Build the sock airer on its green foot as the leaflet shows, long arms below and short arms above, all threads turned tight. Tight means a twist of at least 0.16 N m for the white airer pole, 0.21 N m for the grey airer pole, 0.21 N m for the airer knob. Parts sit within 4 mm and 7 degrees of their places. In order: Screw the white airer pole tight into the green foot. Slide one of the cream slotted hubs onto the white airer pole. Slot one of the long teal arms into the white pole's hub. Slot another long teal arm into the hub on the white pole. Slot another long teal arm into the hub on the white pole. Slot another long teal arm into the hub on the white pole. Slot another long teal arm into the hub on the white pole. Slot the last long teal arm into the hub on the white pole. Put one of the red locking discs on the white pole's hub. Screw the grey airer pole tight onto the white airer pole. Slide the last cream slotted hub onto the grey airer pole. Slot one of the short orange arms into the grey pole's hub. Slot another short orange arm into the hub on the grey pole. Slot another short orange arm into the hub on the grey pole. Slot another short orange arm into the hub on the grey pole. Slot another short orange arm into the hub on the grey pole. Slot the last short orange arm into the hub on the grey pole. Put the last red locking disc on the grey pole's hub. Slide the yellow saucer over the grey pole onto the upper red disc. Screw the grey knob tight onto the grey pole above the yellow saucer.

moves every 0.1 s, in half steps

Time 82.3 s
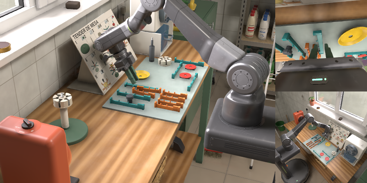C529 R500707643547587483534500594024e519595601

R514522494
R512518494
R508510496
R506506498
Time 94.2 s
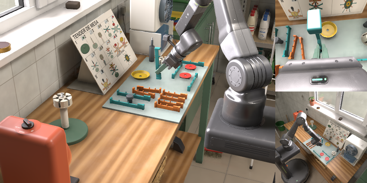C529 R524697652441577522536501593006e569563608

R500456492490502474500
R494458488490506472500
R484464482490510470500
R476468474488512470500
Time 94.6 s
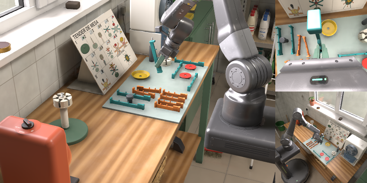C529 R523689649458589517539501592006e564556594

R468472464486516470500
R462472458486520470500
R456470452486524472500
R450468446486526474500
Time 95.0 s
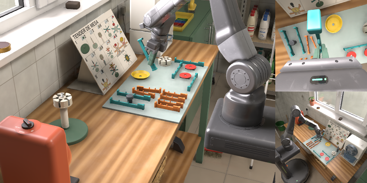C529 R514683641481598511552500585006e557554584

R444466440484528478500
R438464436484530482500
R432464432486532486500
R428466428486534488500
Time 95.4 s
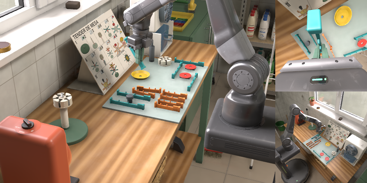C529 R501675628498600503570500572006e551555577

R424472426486534490500
R422478426486534490500
R420486424484536490500
R420492422480536490500
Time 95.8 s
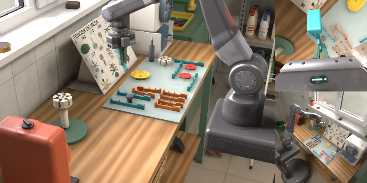C529 R483670611506600492586499551006e542558572

R420496420476536492500
R420500422474536492500
R422502424470534492500
R422504424468534494500
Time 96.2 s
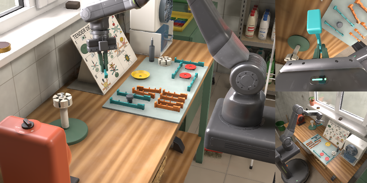C529 R466670594509596472596499527006e530566571

R426502428468532496500
R428502432468530498500
R432502436468530500500
R436502442470528502500
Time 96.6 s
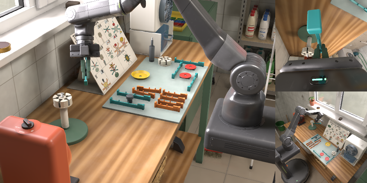C529 R449671579503586450600499504006e521574571

R444500450472524502500
R450500456474522504500
R458500462478520504500
R466498470482516504500
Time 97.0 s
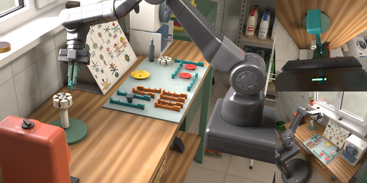C529 R438671569493576435599499488006e517580572

R476498480486510504500
R484498490492506504500
R494498496496504502500
R500500498
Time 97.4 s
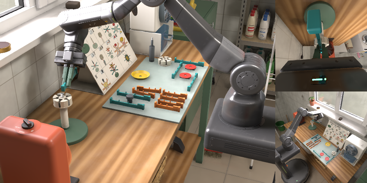C529 R434671565488571430598500483006e516581573

hold
hold
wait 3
R504498502
hold
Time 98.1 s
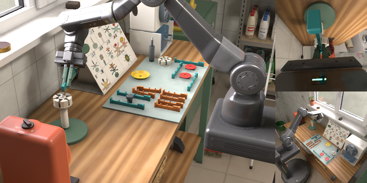C529 R434671566488571430598500482006e516581573

hold
hold
R502500500
R502504500500498500500
R502508502
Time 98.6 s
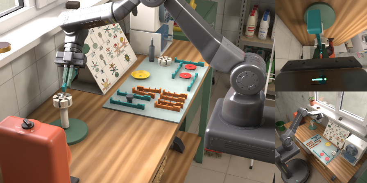C529 R434672566488571430599500483006e515582573

R500510500500498500500
R502510500
R502510500
R502508500
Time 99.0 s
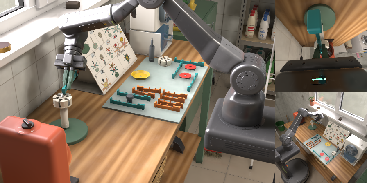C529 R434674566489571430599500484006e514583573

R502508500
R502510500
R502510500
R502510500
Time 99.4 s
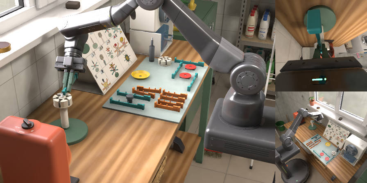C529 R434677566489571430599500484006e513584573

R504510500
R504510500
R502508500
R502508500
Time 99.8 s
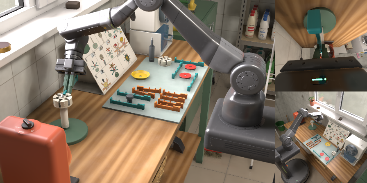C529 R434679566489571430599500484006e513586574

R502508500
R502508500
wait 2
R502500500500500500513
hold
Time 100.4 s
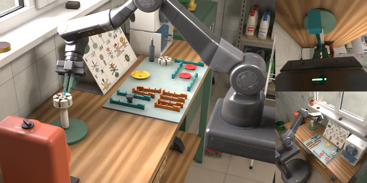C529 R434681566489570430599500484006e512586574

hold
hold
hold
hold
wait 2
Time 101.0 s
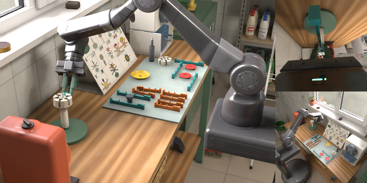C529 R434681566489570430599500484019e512587574

R502486498
R502472500
R502458500502500500500
R506454502504498500500
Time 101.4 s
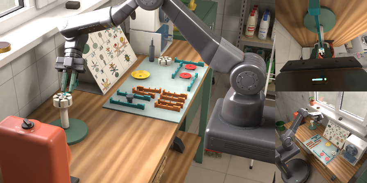C529 R434676566489571430599500484019e514584573

R516460504508492500500
R526470510514486498500
R540480516522478498500
R552488522532472500500
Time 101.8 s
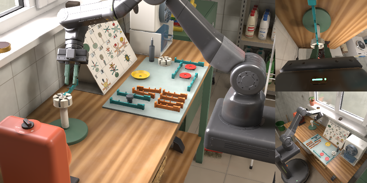C529 R439669568496578437600500494019e517578571

R564498528540464502500
R570506534544460504500
R572518536546458506500
R572526538548456510500
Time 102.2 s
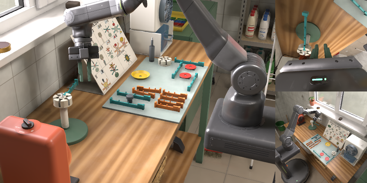C529 R454671575507593465598501522019e525570564

R570534538548456514500
R568540538544458518500
R568542534532458516500
R568542530518458510500
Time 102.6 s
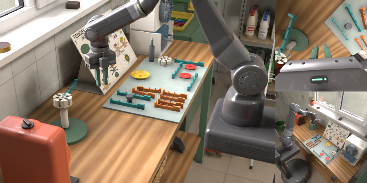C529 R468679583502600496585501552019e534561559

R568544528508458504500
R570542528504460502500
R572542526502460500500
R572540524500460500500
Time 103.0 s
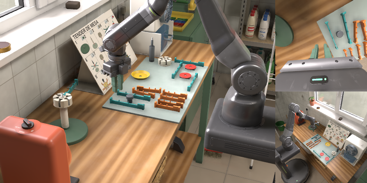C529 R483689589500600500565500576019e537560561

R568542524500464500500
R562540524500466500500
R554538520500472500500
R544536516502478500500
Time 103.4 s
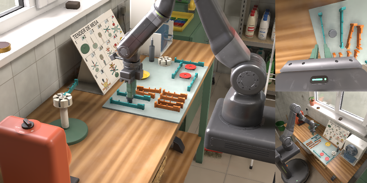C529 R496698594500600499544501590019e536560566

R530526510502484500500
R518516504500490500500
R510506502
hold
